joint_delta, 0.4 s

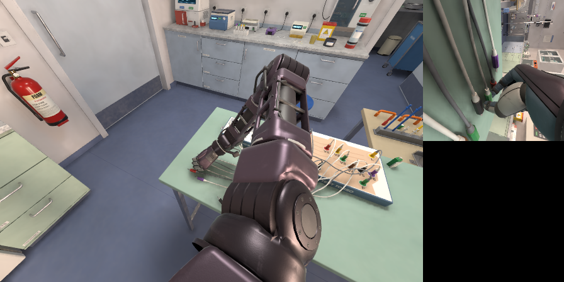R joints -48 108 -19 104 42 39 -41, 350 -341 861, 70 9 -71, -13 99 0, 1, tips 12 30 104, 13 50 105, 6 37 60, -8 34 54, -18 33 49. Torso joints 693. Base. Head -56 48. Camera 94 -69 1413, 37 -56 -74, -83 -55 0

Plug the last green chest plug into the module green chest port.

R596544405539528512495499t501505499i501493498m500500496r500500497l501500498 B500500500
